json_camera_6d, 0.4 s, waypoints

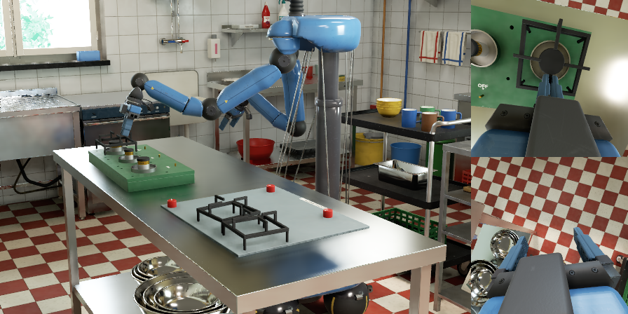R -43 -164 3428, -47 74 48, 54 -20 82, 94. L -465 -102 2752, -29 95 7, -45 -20 87, 6. Base. Camera 650, -1 -97 -23
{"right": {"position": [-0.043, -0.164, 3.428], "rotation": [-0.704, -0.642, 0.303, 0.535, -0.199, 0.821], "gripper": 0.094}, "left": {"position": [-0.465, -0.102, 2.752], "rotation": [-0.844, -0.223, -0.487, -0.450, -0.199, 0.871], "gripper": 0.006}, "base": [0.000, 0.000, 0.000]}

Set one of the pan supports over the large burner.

{"right": {"position": [-0.043, -0.165, 3.428], "rotation": [-0.703, -0.643, 0.304, 0.535, -0.198, 0.821], "gripper": 0.094}, "left": {"position": [-0.465, -0.098, 2.753], "rotation": [-0.838, -0.233, -0.494, -0.458, -0.195, 0.868], "gripper": 0.000}, "base": [0.000, 0.000, 0.000]}
